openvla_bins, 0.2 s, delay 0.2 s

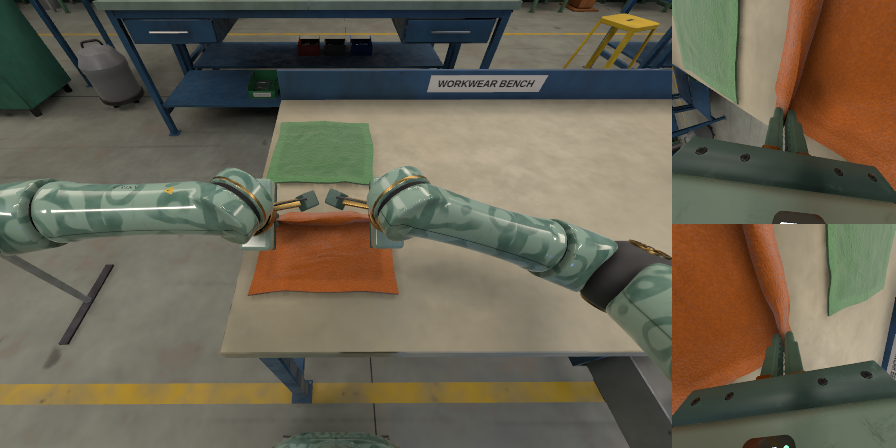R 78 -11 536, -2 6 100, -1 -100 6, 5. L -125 -8 533, -1 6 100, 0 100 -6, 5. Base. Head 0 52. Camera 1265, 0 -62 -78

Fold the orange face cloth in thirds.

128 128 127 129 128 128 44 128 128 127 129 127 127 43 128 128 128 128 128
